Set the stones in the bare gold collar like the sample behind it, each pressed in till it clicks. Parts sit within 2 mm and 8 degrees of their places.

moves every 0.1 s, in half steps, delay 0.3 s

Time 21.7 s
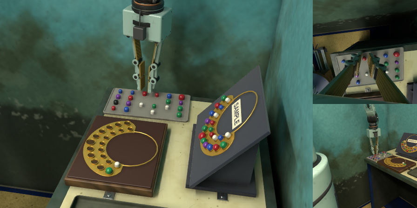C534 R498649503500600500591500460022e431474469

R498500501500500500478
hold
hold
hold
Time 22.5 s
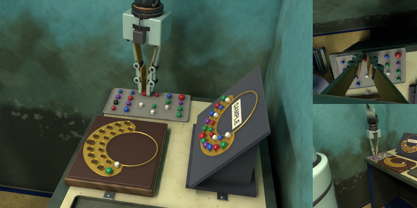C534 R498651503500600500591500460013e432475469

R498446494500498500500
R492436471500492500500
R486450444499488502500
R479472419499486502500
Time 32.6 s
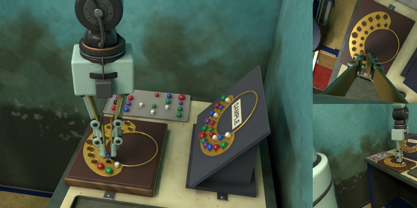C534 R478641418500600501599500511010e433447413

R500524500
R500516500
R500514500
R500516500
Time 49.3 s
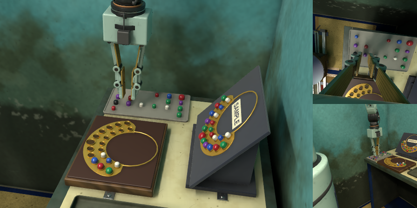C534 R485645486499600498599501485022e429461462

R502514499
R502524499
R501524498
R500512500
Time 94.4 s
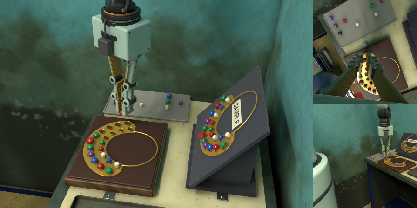C534 R483639454502600501574499432010e430450440

R488510472
hold
R501500502498500501500
hold
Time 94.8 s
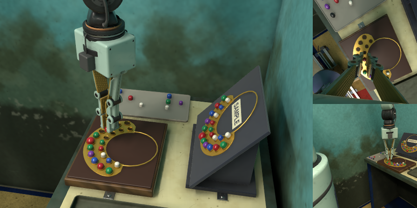C534 R476640441501600501569500428010e431447430

R500502500
R500512500
R498522501
R498522501
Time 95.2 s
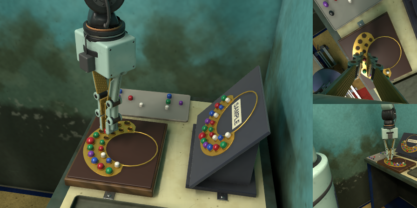C534 R476641440500600500569500428010e431447430

R500516500
R500516500
R500518500
R500514500
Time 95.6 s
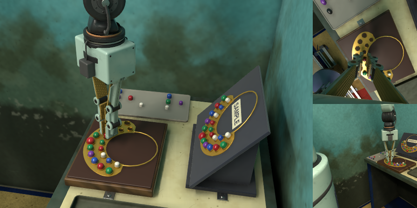C534 R475645440500600500569500428010e433450430

hold
hold
R500508500500500500510
R500502500500500500506
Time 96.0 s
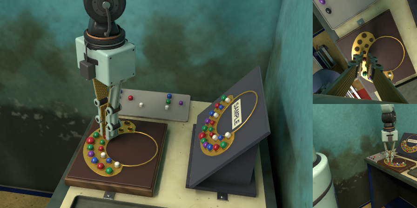C534 R476646440500600500569500428010e434451431

R500500500
hold
hold
hold
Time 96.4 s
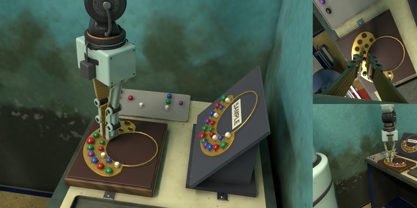C534 R476646440499600500569500428010e433451431

hold
R500496500
R500480500
R500464506500498500506
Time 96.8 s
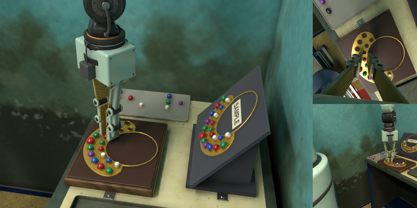C534 R476646440500600500569500428016e433451430

R499464534500490500500
R500476566500480500500
R501488591500476500500
R503494603500474500500
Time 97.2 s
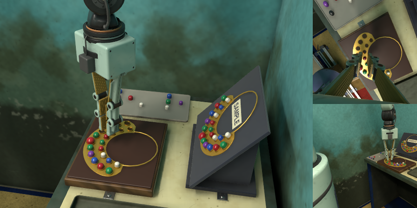C534 R476641441500600500570500429022e432448430

R504500607500474500500
R502502608500476500500
R501500606502476499500
R501504606504476499500
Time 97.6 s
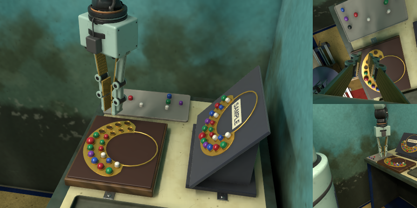C534 R476638460500600499582500443022e428447442

R502518601504474499500
R502532593502476499500
R501542570502480499500
R500542544504484499500
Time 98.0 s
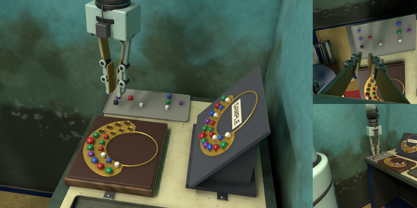C534 R476639483500600499591500458022e424451458

R501526516
R501510504504496499500
hold
hold
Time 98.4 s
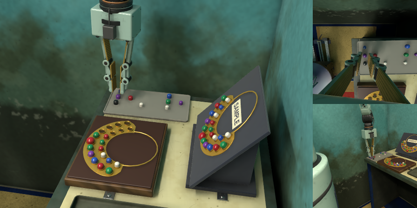C534 R477646496500600498596500471022e424460469

R501512498
R501522498
R500524500
R500514500
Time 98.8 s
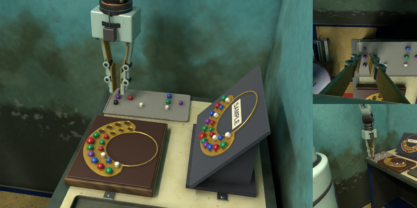C534 R477647496500600500596500473022e424461469

R500504500
hold
hold
R500500500500502500478
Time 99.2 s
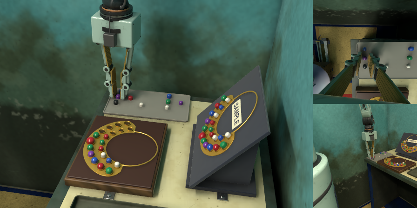C534 R477651496500600500596500473022e426464469

hold
R500500500500500500500
hold
R500496500
R500472500
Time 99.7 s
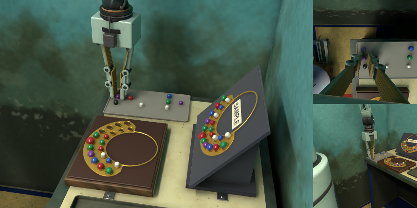C534 R477651496500600500596500472014e426464469

R499446496
R495438468
R494452435
R490472407
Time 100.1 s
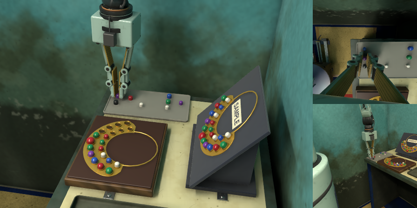C534 R477649496500600500596500472013e425462469

R488486393
R488498387
R488500385
R486502385
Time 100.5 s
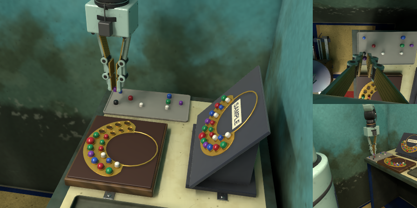C534 R475639484501600501596499472013e423451460

R487506389
R489510412
R493514438
R495512468
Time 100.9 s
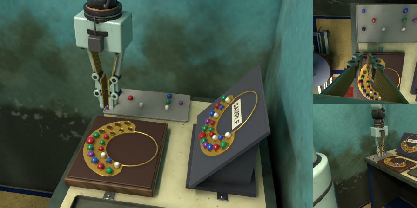C534 R473639460501600501596500472013e427446444

hold
hold
hold
R500510500
